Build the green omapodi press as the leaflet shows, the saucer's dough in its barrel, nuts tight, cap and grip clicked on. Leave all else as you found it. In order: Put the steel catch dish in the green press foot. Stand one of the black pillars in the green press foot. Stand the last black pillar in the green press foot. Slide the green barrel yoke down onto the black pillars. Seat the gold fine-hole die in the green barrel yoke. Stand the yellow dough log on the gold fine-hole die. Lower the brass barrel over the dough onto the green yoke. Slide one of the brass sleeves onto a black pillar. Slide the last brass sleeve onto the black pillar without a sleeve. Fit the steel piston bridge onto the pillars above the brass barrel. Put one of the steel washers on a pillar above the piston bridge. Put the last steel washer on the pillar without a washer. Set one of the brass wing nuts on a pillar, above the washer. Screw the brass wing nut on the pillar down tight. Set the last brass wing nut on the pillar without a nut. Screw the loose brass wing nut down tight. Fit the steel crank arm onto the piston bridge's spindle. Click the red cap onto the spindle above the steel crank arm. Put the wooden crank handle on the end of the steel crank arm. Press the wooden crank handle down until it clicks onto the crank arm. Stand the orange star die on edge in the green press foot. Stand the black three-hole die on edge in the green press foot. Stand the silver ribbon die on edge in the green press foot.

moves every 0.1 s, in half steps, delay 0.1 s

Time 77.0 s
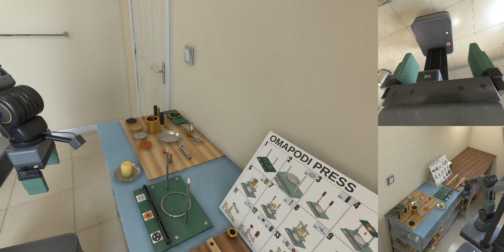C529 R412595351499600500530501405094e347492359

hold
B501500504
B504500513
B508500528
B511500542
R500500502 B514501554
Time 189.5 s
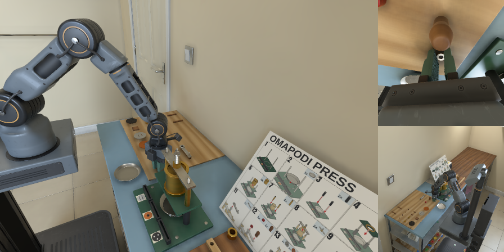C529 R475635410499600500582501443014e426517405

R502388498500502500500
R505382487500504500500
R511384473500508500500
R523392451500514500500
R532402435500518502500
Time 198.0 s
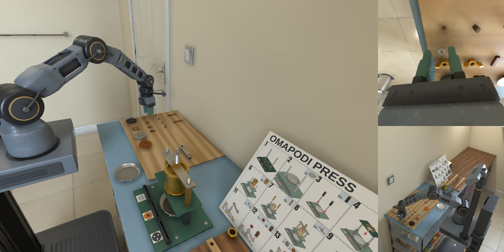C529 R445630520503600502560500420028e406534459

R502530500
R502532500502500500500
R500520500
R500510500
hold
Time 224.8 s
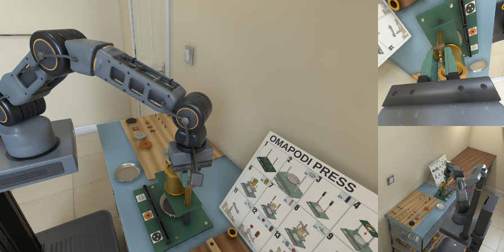C529 R504594351499600501402500481016e427523378

R502498496500602500500
R500498496500592500500
R500498496500590500500
R500498496500586500500
R500498496500568500500
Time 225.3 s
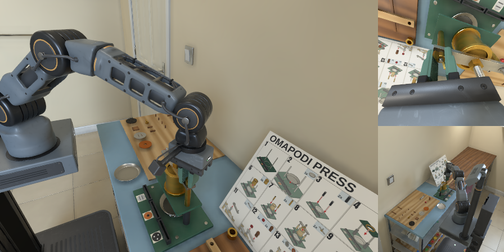C529 R504594351500600501421499561016e427523378

R500500500500492500500
hold
hold
hold
hold
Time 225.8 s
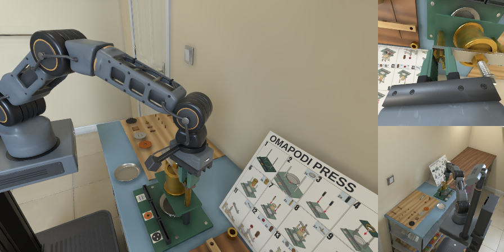C529 R504594351500600501427499568016e427523378

R498500498500500500530
hold
hold
hold
hold
hold
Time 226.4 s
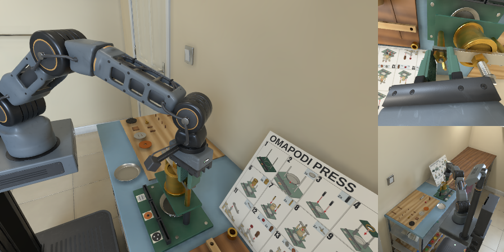C529 R504594351500600501428499569028e427523378

hold
hold
R500496500
R500470500
R500436502500498500488
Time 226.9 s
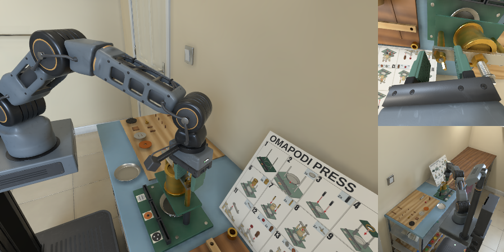C529 R504593351500600501427499569046e427522378

R494406517500488500500
R485398536500472500500
R478428561500454500500
R470472581500438500500
R467510592500430502500
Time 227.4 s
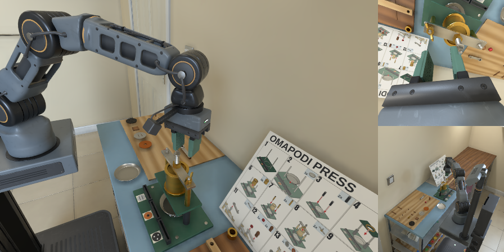C529 R500573360500600501413500549034e421514382

R467526590500430502500
R467534590500428500500
R467536590500428500500
R467534588500428500500
R468532586500430502500
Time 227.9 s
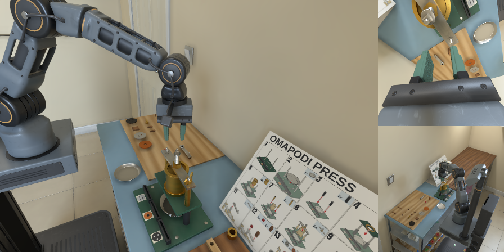C529 R492580381500600500400500493034e413504392

R468532586500430502500
R468532586502430500500
R468532586502430500500
R468532584500430500500
R470532583500428500500
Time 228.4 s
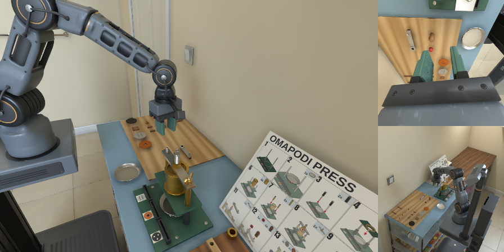C529 R483588403500600501424500435034e408501401

R470532581500428500500
R470532581500428502500
R470532581500430502500
R470532581502430500500
R470530581502430500500
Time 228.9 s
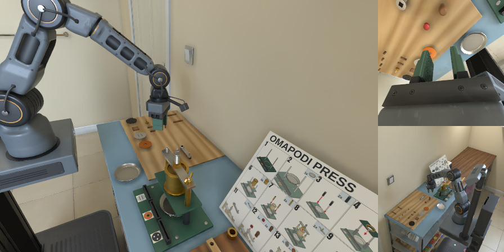C529 R474598427499600500486500401034e407501409

R470530581500430500500
R470532581500428500500
R468532582500430500500
R468530582500430500500
R470530581502428500500
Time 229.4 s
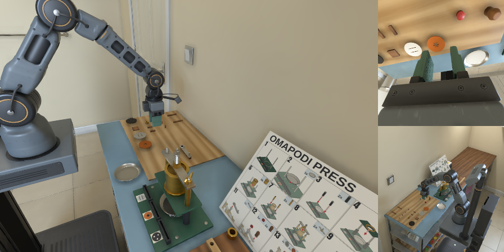C529 R466606448499600499548500412034e407503418

R470532581502428502500
R470532581500428502500
R470532583500430500500
R468532584500430500500
R468532584502430500500
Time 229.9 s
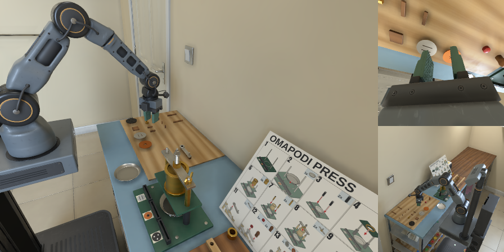C529 R458614469499600499591501458034e408508429

R468532584502428500500
R468532584500428500500
R468532584500430500500
R468534584502432500500
R473536571502442500500
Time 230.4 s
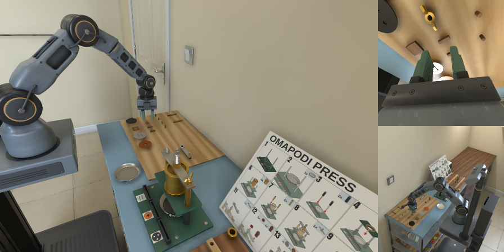C529 R449623491499600499598501521034e408516443

R480534556500454500500
R489522531500474500500
hold
R500500500
R500500498
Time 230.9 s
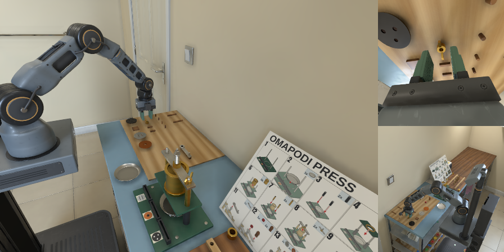C529 R445629500499600499588501548034e407523450

hold
hold
R500514500
R500530500
R502538500
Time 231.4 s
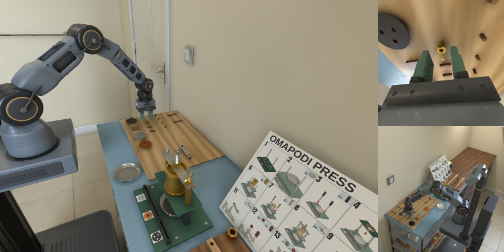C529 R445631500499600499588501547034e407524451

R502532500500500500474
R500518500
hold
hold
R500500500
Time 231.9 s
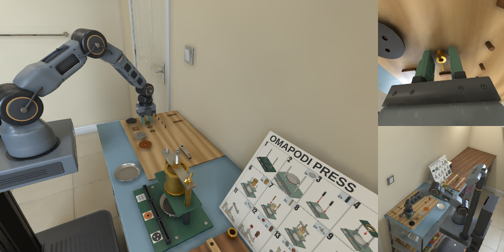C529 R445636500499600499588501547025e409528453

hold
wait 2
R502496500
R503472494
R506446483
R517436450
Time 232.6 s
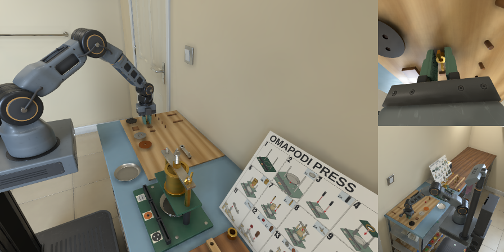C529 R446634500499600499588501547017e408526452

R528446415500504502500
R536454394500506502500
R535456388500506500500
R535458388498506500500
R537458388498508500500
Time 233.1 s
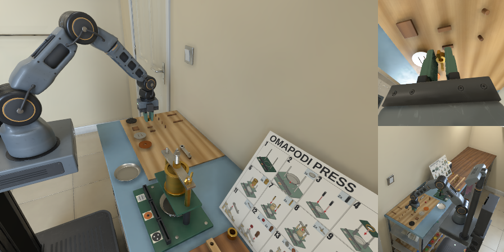C529 R453620479499600500589501545017e408513437

R539458388498510500500
R537456386500512500500
R537458386500512500500
R539458388498512500500
R539458388498512500500
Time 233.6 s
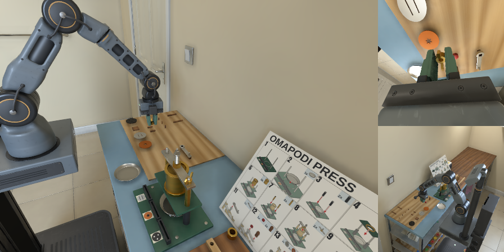C529 R461610454499600501593501537017e407504420

R537458388498512500500
R537458386498512500500
R537458388498512500500
R537458388500512500500
R537458388500510498500
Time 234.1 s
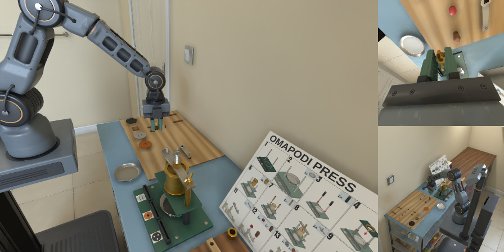C529 R472598422499600501597501526017e406500407

R537456388498510498500
R537458390498510500500
R537458390498510500500
R534466396500508500500
R524494423
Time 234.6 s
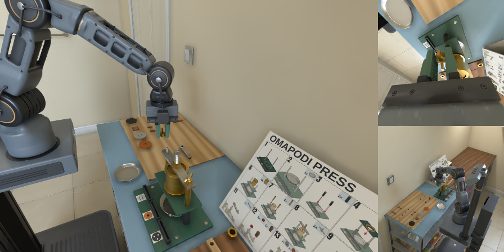C529 R482587393499600501599501517017e407500397

R516522454498502500500
R508524483
hold
hold
R498500500
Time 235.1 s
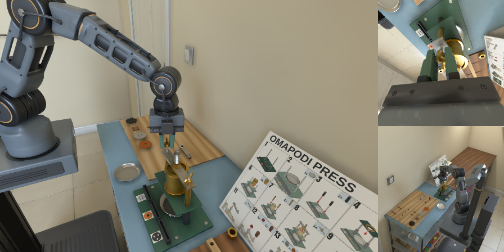C529 R486588382499600500599501515017e411503393

hold
R500502498
R500506496
R502508496
R500510502
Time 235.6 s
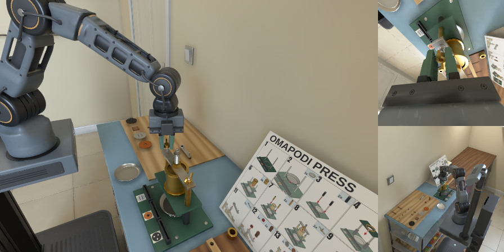C529 R486589381499600500599501515017e411503393

R501508506
R501510506
R500510502
R500512500
R500510500
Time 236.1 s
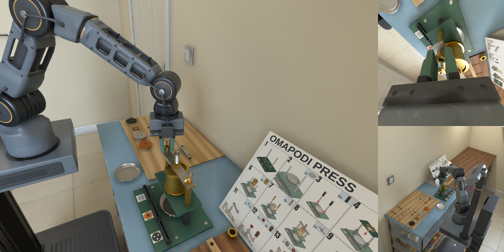C529 R486592382499600500599501515017e412504393

R500510500
hold
hold
R500500500
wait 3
R500500500500500500529
hold
hold
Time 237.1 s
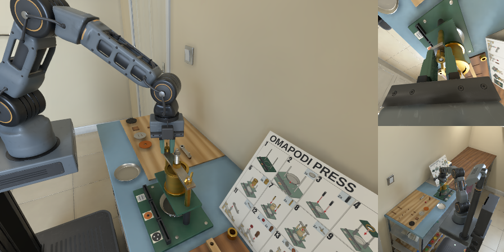C529 R486593382499600500599501515017e413504393

hold
hold
hold
hold
hold
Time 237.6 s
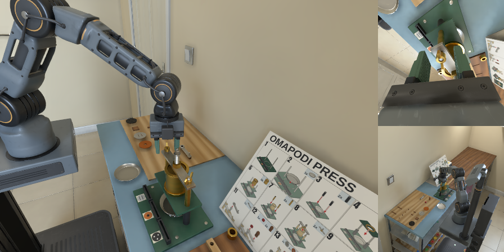C529 R486593382499600500599501515046e413504393

R502498500
R508490501
R511486509
R507490529
R503496548
R515500547
